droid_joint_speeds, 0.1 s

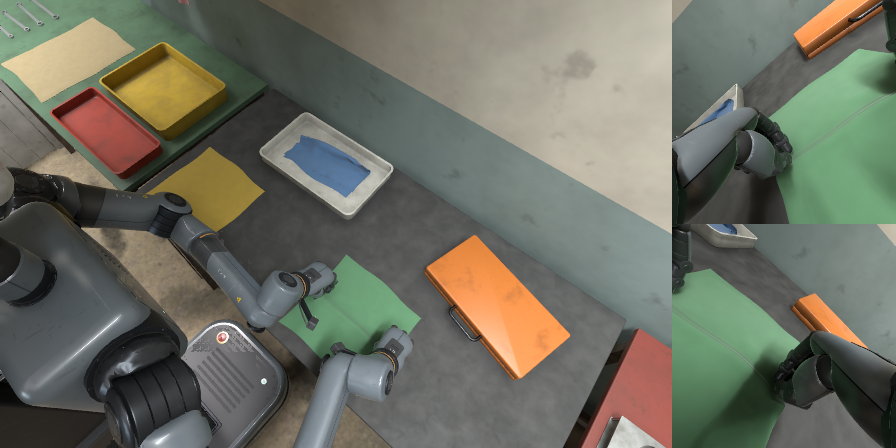R joints -33 59 0 127 33 -46 30, 413 -400 18, 0 0 -100, 100 1 0, 0, tips 17 39 122, 24 53 124, 6 56 123, -13 41 61. L joints 42 1 -81 91 3 -95 93, 414 -186 19, 0 0 -100, -100 -1 0, 0, tips 17 -46 121, 25 -60 124, 6 -57 123, -13 -40 61. Torso joints 659. Base. Camera 194 -430 977, 36 32 -88, 67 -74 0

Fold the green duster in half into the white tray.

[-0.02, 0.02, 0.05, 0.07, 0.02, -0.06, 0.02, 0.65, 0.002, -0.049, -0.003, 0.002, 0.053, -0.008, 0.000, 0.055, 0.000, 0.001, 0.002, 0.046, 0.01, -0.02, 0.02, 0.01, 0.01, -0.02, -0.02, 0.67, 0.000, 0.062, -0.007, -0.001, -0.053, 0.000, 0.000, -0.060, -0.008, 0.000, 0.000, 0.000, 0.000, 0.000, 0.000, 0.00]
